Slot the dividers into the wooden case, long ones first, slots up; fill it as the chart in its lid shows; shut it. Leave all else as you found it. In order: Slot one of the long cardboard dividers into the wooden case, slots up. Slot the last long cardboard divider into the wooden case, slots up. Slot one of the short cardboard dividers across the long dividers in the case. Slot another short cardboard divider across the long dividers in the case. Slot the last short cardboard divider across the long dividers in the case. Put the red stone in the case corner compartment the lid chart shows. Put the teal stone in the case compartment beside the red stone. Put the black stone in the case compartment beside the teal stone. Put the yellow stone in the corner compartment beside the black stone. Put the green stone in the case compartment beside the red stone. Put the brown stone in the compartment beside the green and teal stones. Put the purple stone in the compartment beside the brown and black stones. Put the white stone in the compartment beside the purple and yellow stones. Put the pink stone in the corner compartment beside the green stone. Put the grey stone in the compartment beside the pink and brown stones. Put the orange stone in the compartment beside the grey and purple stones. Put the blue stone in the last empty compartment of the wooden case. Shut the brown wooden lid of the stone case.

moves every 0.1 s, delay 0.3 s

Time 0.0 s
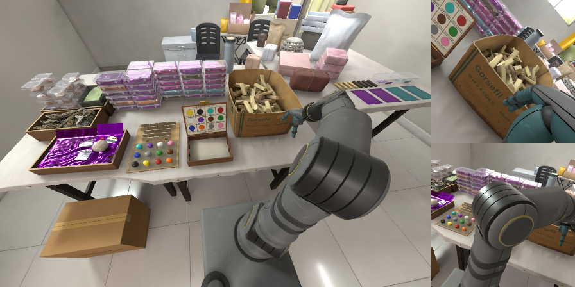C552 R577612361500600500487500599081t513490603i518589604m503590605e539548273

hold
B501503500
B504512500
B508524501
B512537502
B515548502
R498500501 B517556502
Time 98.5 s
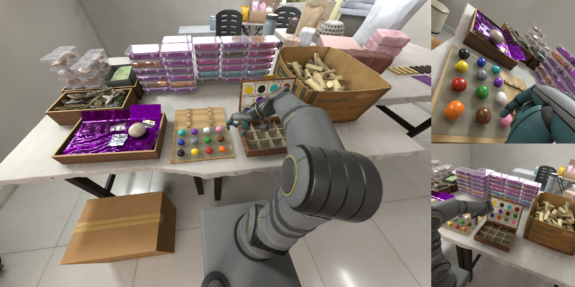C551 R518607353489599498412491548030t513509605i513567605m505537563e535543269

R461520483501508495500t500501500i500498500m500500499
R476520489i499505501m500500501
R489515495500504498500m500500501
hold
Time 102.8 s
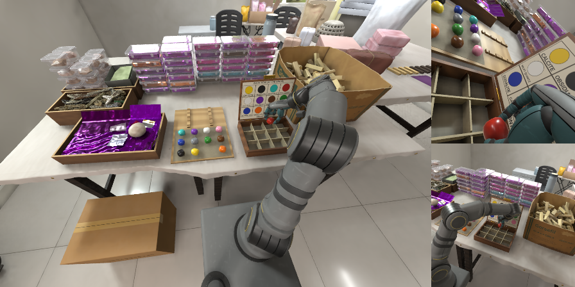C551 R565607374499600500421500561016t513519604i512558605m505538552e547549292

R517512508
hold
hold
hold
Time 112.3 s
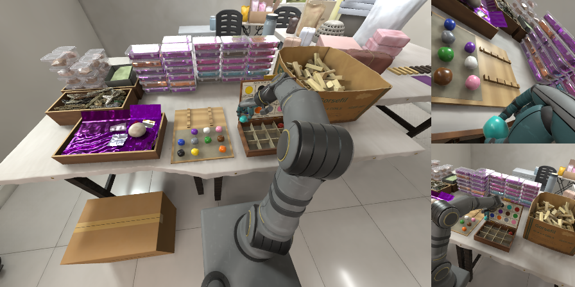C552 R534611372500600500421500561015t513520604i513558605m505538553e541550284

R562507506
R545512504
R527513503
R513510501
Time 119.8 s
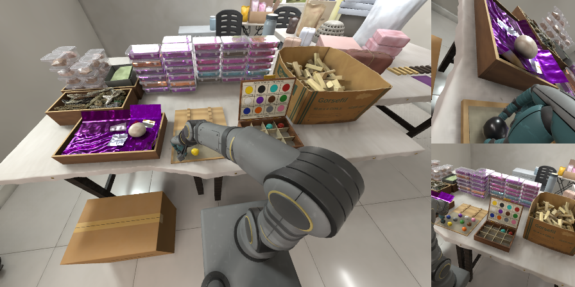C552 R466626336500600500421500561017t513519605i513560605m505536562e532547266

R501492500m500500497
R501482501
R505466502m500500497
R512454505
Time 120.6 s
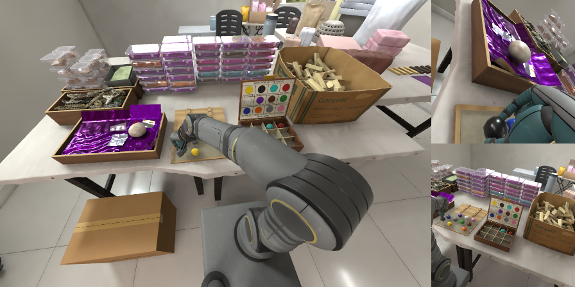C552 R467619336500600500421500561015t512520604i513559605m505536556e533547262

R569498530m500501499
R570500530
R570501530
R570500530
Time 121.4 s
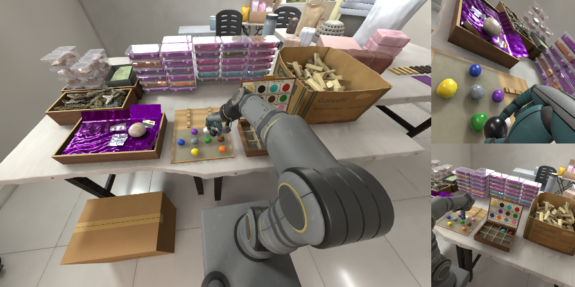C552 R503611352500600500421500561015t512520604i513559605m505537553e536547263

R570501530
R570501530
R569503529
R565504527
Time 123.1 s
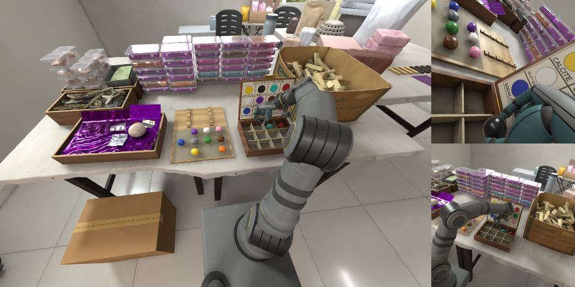C552 R554615374500600500421500561015t513520604i513559605m505537553e547553289

R500524500
R500520500t500505499i500494499
R500513500t500502500i500498500
R500508500t500499500i500501500
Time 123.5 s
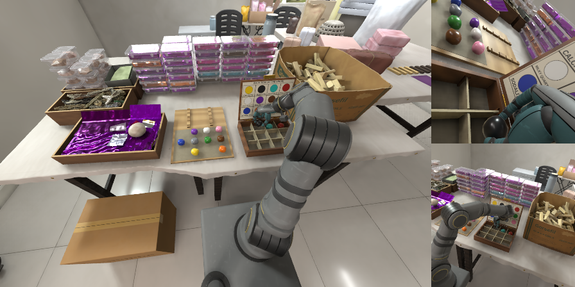C552 R554621374500600500421500561015t513520604i513559605m505537553e548554291

hold
hold
hold
hold
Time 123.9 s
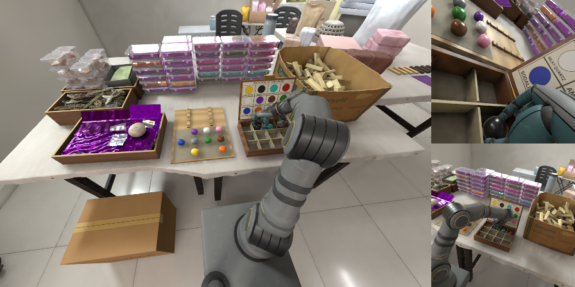C552 R554626374500600500421499561017t513519604i513560605m505537553e548554292

hold
hold
R499500500
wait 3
R500492500i501501500
R499483500t501499500i501504500
R495467498t501497500i501506500
R488456495t500496500i500505500m500500501
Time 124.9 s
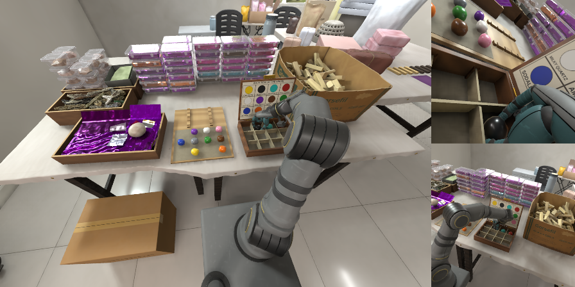C552 R554626374500600500421499561018t513518604i513560605m505537553e548554292

R472460487i499502500m500499505
R455473478t499498500i499500500m500499506
R442487471m500499506
R435496468t499499500m500500504
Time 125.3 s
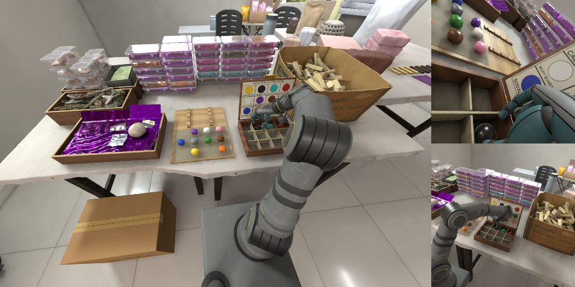C552 R553619373500600501421499561022t514516604i514565605m505537553e547553289

R434500467m500500503
R433501467
R434502467
R434502467
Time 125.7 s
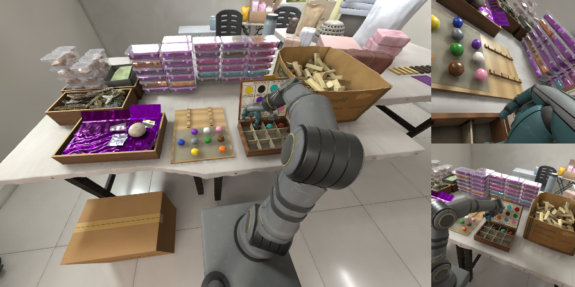C552 R540612367500600501421500561024t513515604i513565605m505536560e541549278

R434502467
R433502467
R433502467
R434502467
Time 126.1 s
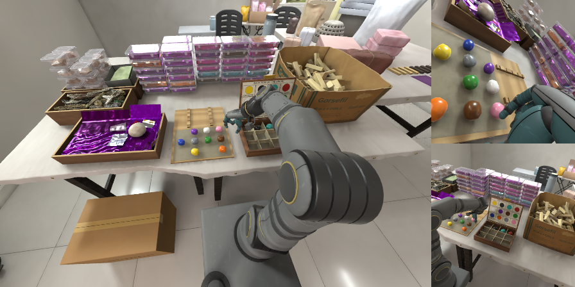C552 R517613356500600501421500561024t513514604i513565605m505536562e536547266

R437506469
R443510472
R458516479
R474519487
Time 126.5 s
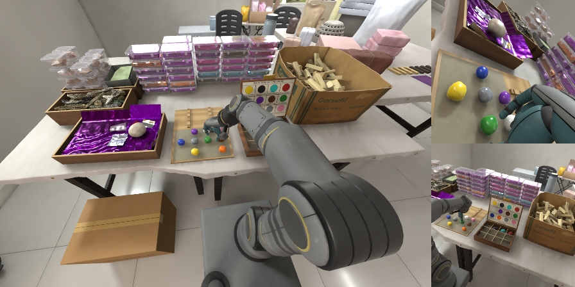C552 R496613346500600501421500562024t513514604i513565605m505536562e534548257

R488515494
hold
R499503500
hold
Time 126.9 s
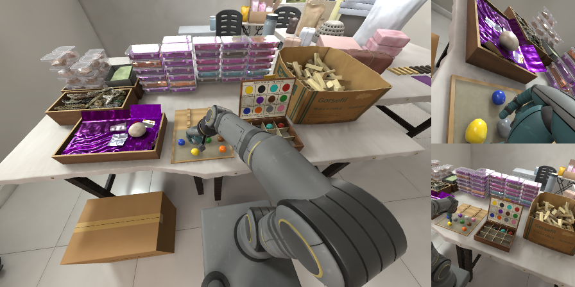C552 R481617338500600501421500561024t513514604i513565605m505536562e534548255

hold
R501508501
R501516501t500502500i500497500
R501521500t500505500i500495500
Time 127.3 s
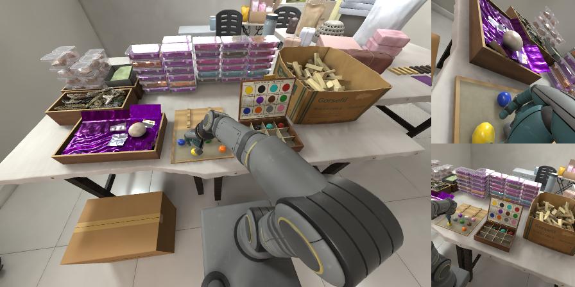C552 R480619337500600500421500561024t513514604i513565605m505536562e534548256

R501520500
R501513500t500504500i500495500
Rt500503500i500495500
Rt500501500i500498500
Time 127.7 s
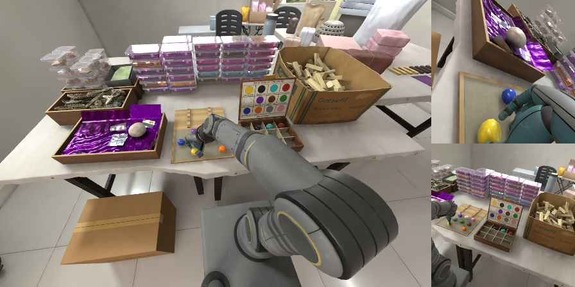C552 R480624337500600500421500561020t513517604i513562605m505536562e534548258

Rt500505499i500494499m500500499
Rt501507499i501492498m500500497
hold
R500499501t500508499i501491498m500500497
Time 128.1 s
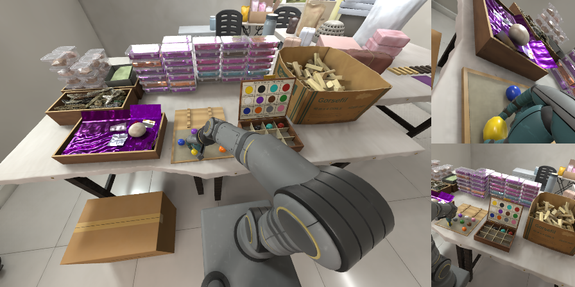C552 R480626337500600501421499561018t513518604i513561606m505536562e534547259

R500493501m500500497
R500485501
R503468503
R509456506m500500497
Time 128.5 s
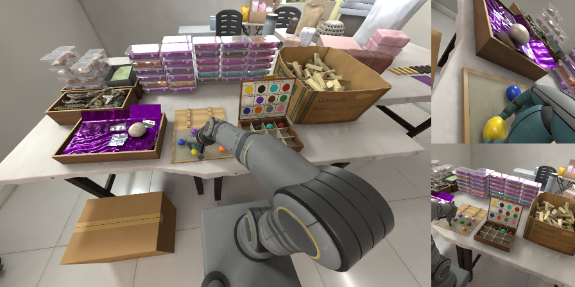C552 R480626337500600500421500561017t513519604i513560605m506536558e534547259

R524457514499500500500
R540468523
R553482531
R560492535m500501499
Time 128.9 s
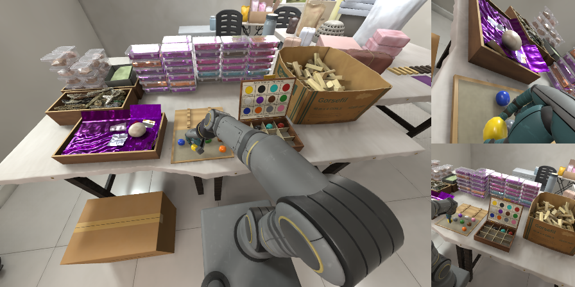C552 R481617338500600501421499561017t513519605i513560605m506536555e534548256

R563498536
R564500537
R564501537
R564501537
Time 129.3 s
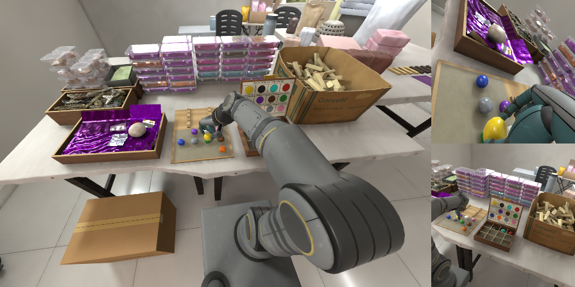C552 R497611347500600500421500561017t513519605i513560605m506537554e535548258

R564501537
R563501537
R562502536
R558505533
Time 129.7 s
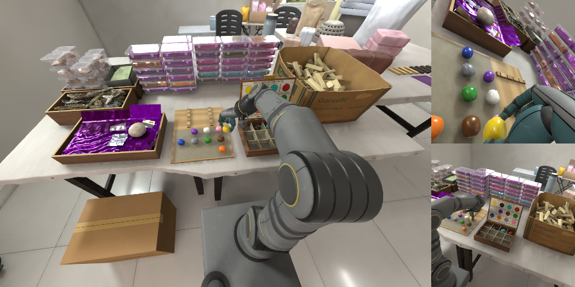C552 R516611358499600499421500561017t513519605i513560605m506537553e537547267

R545510525
R530513517
R515512509
hold
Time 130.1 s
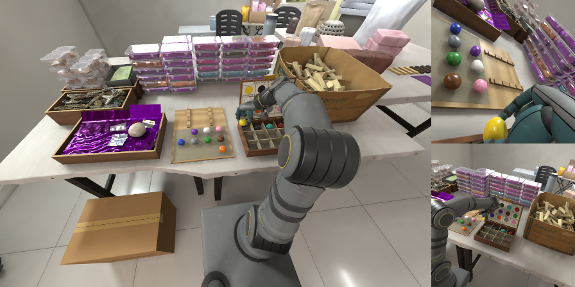C552 R535612369499600499421500561017t513519605i513560605m506537553e540549280

hold
hold
hold
R500506500
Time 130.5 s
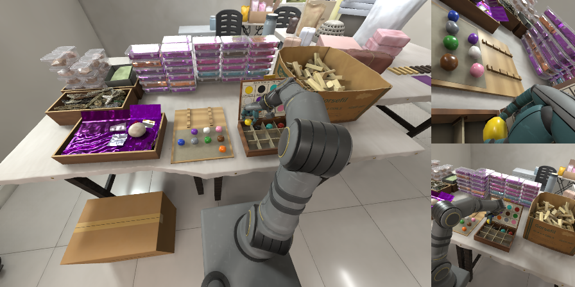C552 R540615372500600499421500561017t513519605i513560605m506537553e542551285

R500514500501500500500
R500522500
R500525500
R500524501
R500520501t501506499i501494499
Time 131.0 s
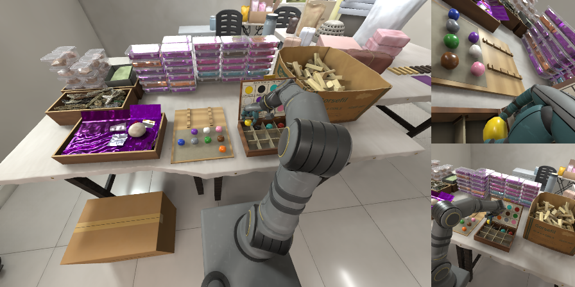C552 R540617372500600500421500561017t513519605i513560605m506537553e543551286

R500514500t500502500i500498500
R500508500t500499500i500501500
Rt500499500i500501500
Rt500499500i500501500
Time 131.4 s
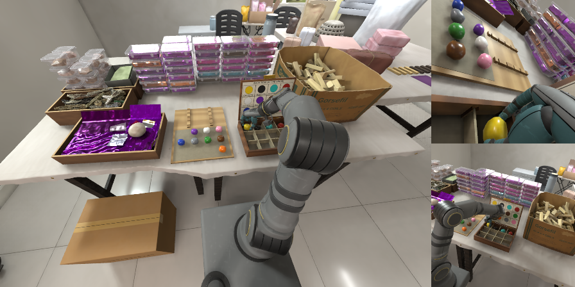C552 R540624372500600500421500561017t513519605i513560605m506537553e543552287

hold
hold
hold
hold
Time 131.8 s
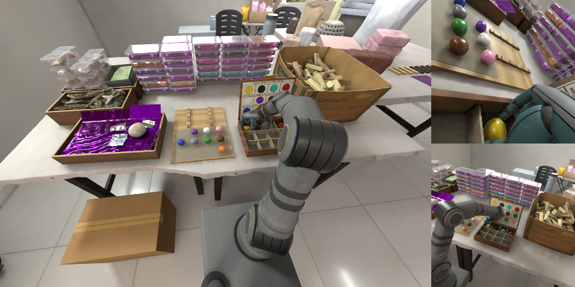C552 R540626372500600501421499561019t513517605i513561605m506537553e543552288

R500492500i500501500
R499483500t500498500i500503500
R494466498t500497500i500505500
R486456495
R468461487t500498500i500501500m500499504
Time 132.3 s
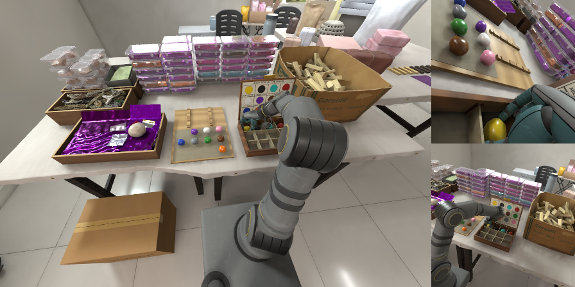C552 R540626372500600500421499561020t513517605i513561605m506537553e543552288

R451475481m500500505
R437489476499500500500m500500505
R431498473m500500505
R429501472m500500504
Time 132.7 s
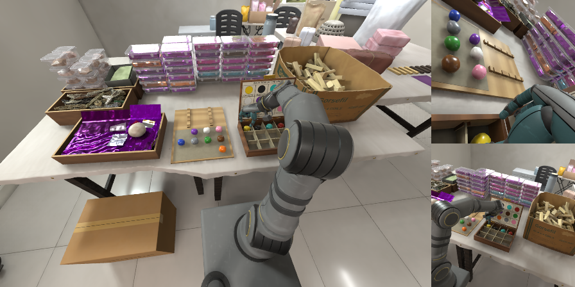C552 R536615371500600501421499561024t512514605i512565605m506537554e541550283

R430503472
R432507473500500500500
R438512476
R453517482m500500501
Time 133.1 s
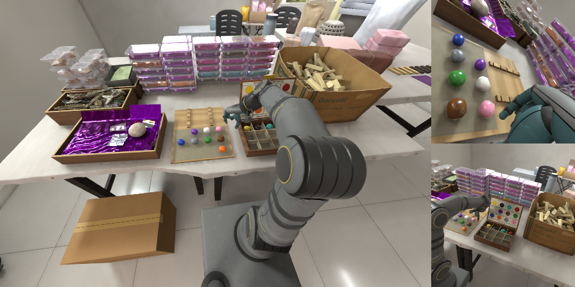C552 R519613364500600500421500561024t512514605i513565605m506537560e537548273

R471520489
R487516495
hold
hold
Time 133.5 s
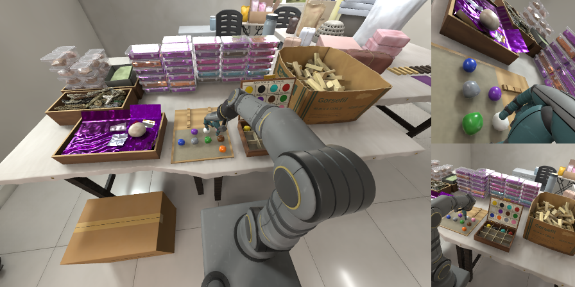C552 R499615356500600500421500562025t512514605i513565605m506537562e535547268

hold
hold
hold
hold
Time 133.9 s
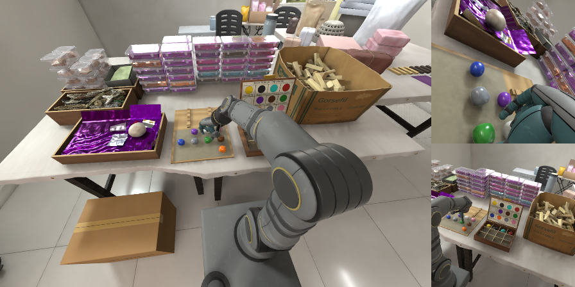C552 R493620354500600500421500561025t512514605i513565605m506537563e535547269

R500507501
R500515501t500503500i500497500
R500520500t500506500i500495500
R501520500i500495500
R501514500t500505500i500495500
Rt500501500i500495500
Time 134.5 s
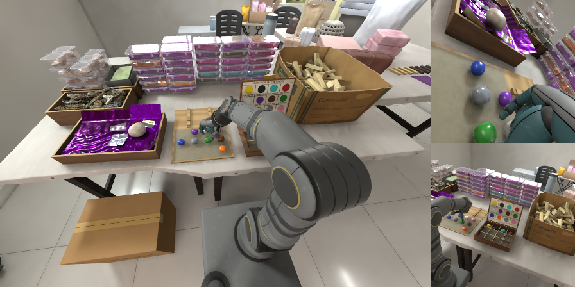C552 R493621354500600500421500561024t512514605i513564605m506537563e535547270

Rt501504499i501496499m500500499
Rt501507498i501494498m500500497
Rt500505499i500496499
Rm500500497
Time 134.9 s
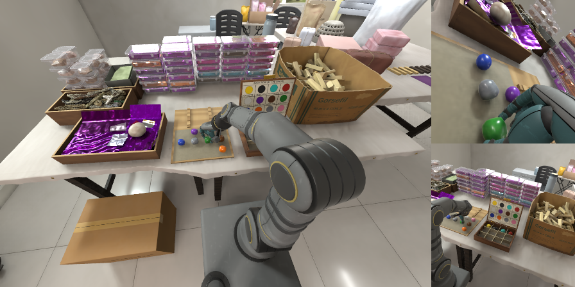C552 R493626354500600500421500561018t513518605i512560606m506537563e535548271

R501498500i501496500m500500497
R500491500
R501481501
R507464501
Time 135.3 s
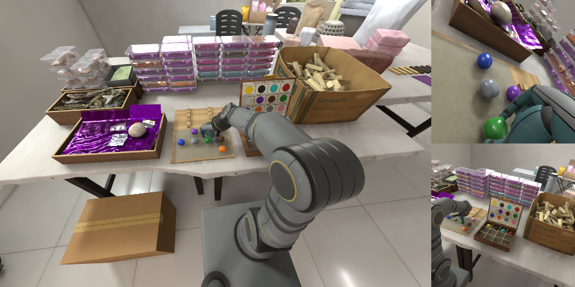C552 R493626354500600500421500561017t513518604i512560605m506537560e535548272

R517453502
R537457504
R556471506
R570486508
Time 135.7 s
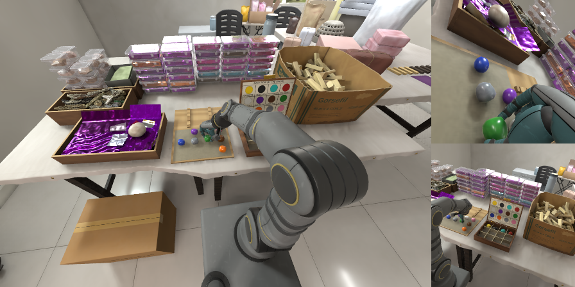C552 R494622354500600500421500561017t512518604i513560606m506537557e535547270

R577495509t501506499i500494499m500500499
R579499509t501507499i500493499m500500498
R580500509
R580500508t501508498i501492498
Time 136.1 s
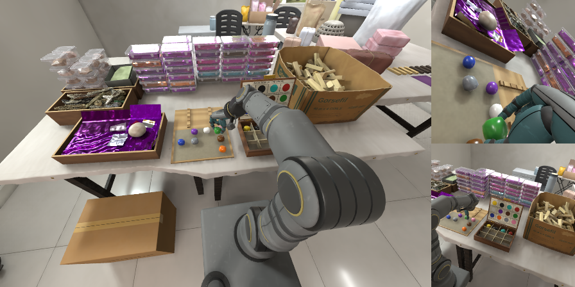C552 R507611356500600500421500561017t512518604i513560606m506537557e536547266

R580500508m500501499
R580501508t501509498i501491498m500501498
R580501509
R580501509
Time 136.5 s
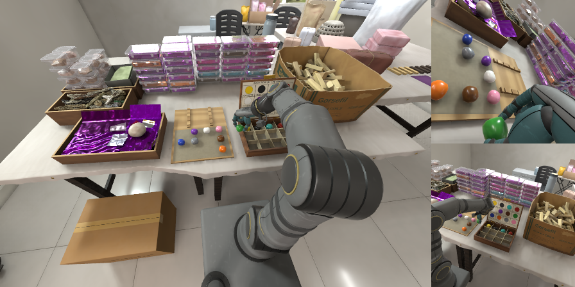C552 R531611358500600500421500561017t513519604i513559606m506537555e539547270

R580501509m500500499e527512535
R578502508
R574504507
R558509506
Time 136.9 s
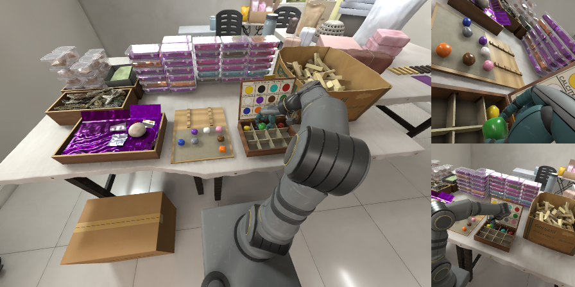C552 R556611361500600500421500561017t513519604i513559605m506538554e543549279

R540513504
R522512502
hold
hold
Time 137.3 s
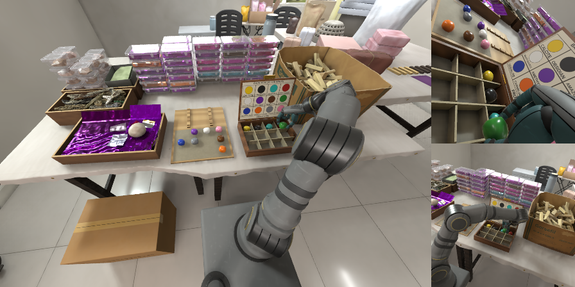C551 R577608366500600500421500561017t513519604i513559605m506538553e551550293

hold
hold
R499507501
R499515500
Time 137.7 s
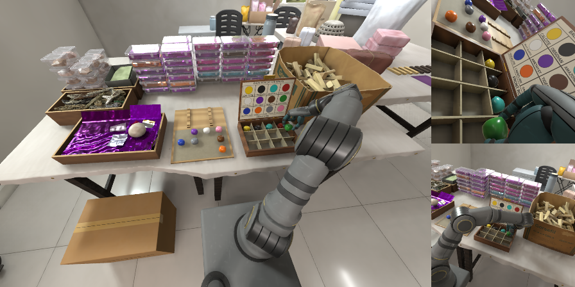C551 R582611366500600500421500561017t513519604i513559605m506538553e554553295

R499524500
R500528500
R500526500
R500522500t501507499i501494499
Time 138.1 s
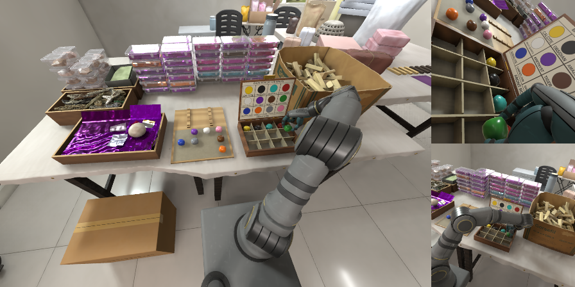C551 R582613367500600500421500561017t513519604i513559605m506538553e554553296

R500514500t500502500i500498500
R500508500t500499500i500501500
Rt500499500i500501500
R500502500t500498500i500501500
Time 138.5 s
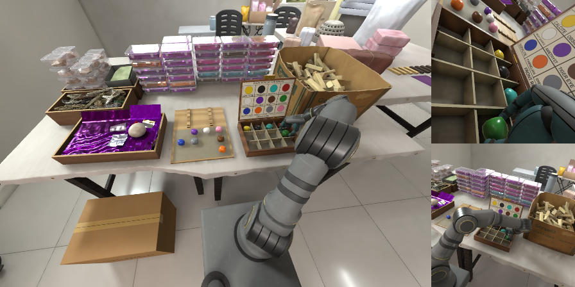C551 R582622366500600500421500561017t513519604i513559605m506538553e555554297

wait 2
R500493500
R499483499t500497500i500502500
R494465499t500494500i500505500
R484453498
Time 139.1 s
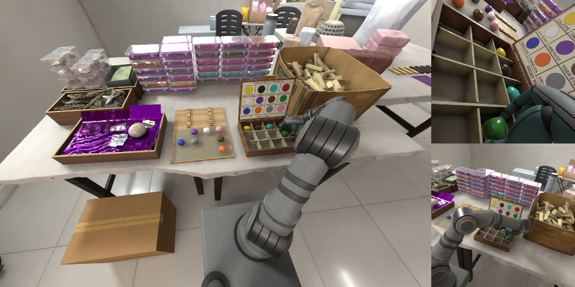C551 R582623367500600500421500561018t513518604i512560606m506538553e555554297

R465459497t500498500m500499504
R446473495m500500505
R431488493m500500505
R424496493m500500505
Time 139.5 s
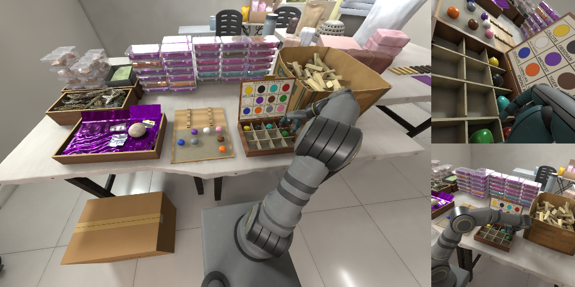C551 R581615366500600500421500561025t512514604i512564606m506538553e553552295

R421500492m500499504
R421502492m500499503
R421502492
R421502492
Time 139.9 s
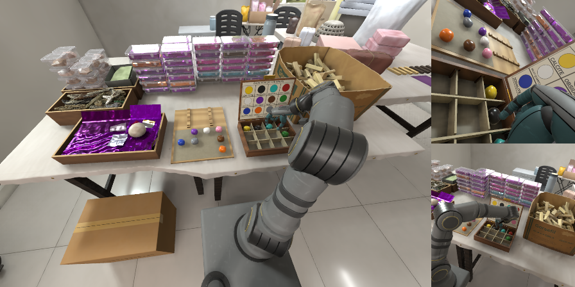C551 R560608364500600500421500561025t512513604i512565606m506537560e545547286

R421502492
R422503492
R425505492
R431509493
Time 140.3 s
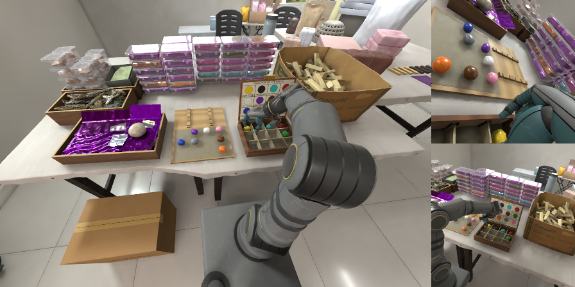C551 R535609362500600500421500561025t512513604i512565606m506536562e538544276

R448515494
R467520496
R484517498
hold
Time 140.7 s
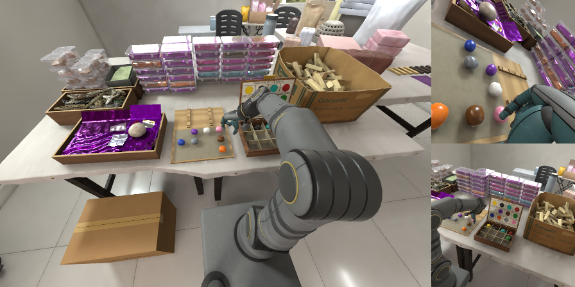C551 R512611359501600500421501561025t512513604i512565606m506536562e535543271

hold
R500501501
hold
hold
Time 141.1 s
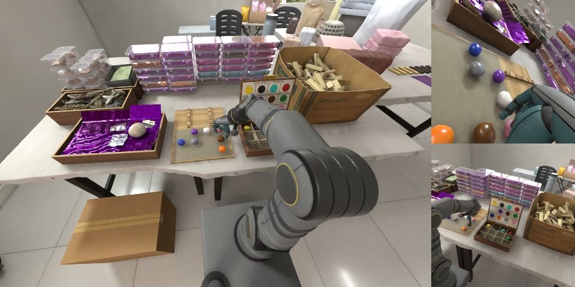C551 R506616358500600500421500561025t512513604i512565606m506536562e535543271

hold
R501507501
R501515501t500503500i500496500
R501520501t500505500i500494500
R500520500i500494500
R500514500t500504500i500494500
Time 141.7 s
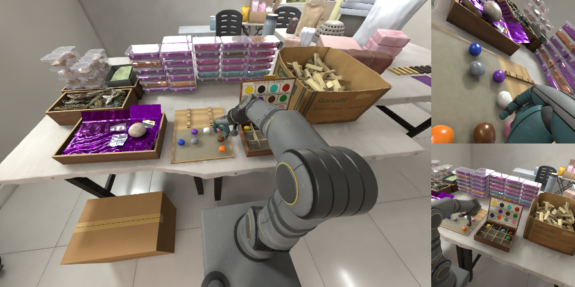C551 R506616359500600500421500561025t512513604i512565606m506536562e535543271

Rt500504500i500494500
Rt500502500i501496499
Rt501507499i502492498m500500498
Rt501508498i502490497m500500497
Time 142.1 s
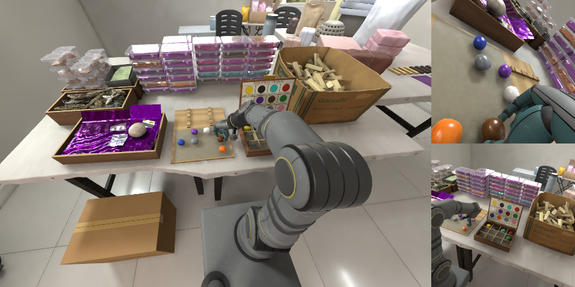C551 R506622359500600500421500561018t512517604i512560606m506536562e535543274

Rt500509498i501490498
R501499500m500500497
R501492500
R501483501m500500497
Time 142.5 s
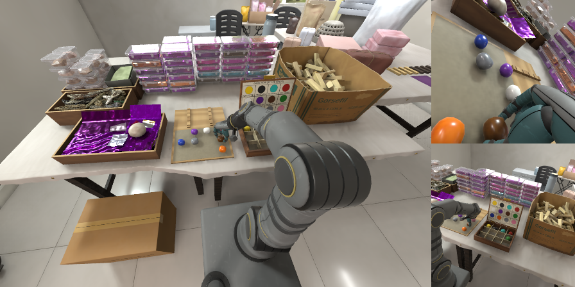C551 R506622359500600500421500561018t513517605i513559605m506536560e535543274

R505466501
R513454502
R532458503t501509499m500500497
R551470505
